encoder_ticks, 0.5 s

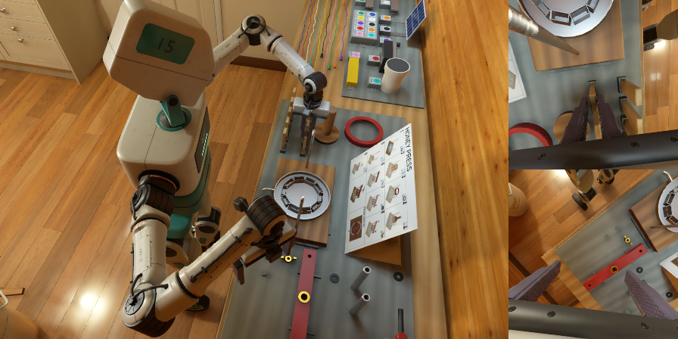R joints 136 69 -103 107 115 -113 93, 360 -360 319, 0 0 -100, 79 61 0, 128. L joints 117 45 -122 96 -72 76 -54, 488 260 134, 0 0 -100, -99 12 0, 20. Torso joints 399. Base. Camera 365 -685 1178, -5 58 -81, 100 9 0
3591,2836,873,3265,3352,758,3110,128,3376,2555,658,3135,1225,2917,1438,20,399,0,0,2048

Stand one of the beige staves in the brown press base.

3591,2837,873,3265,3352,758,3109,128,3361,2556,654,3138,1213,2901,1444,20,399,0,0,2048
